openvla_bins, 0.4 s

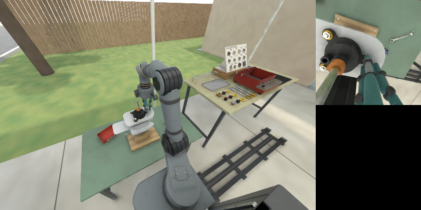R -75 32 768, -1 74 67, 6 -67 74, 21. Base. Camera 864, 0 -74 -67

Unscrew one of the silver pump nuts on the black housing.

113 129 127 128 128 128 42 128 128 128
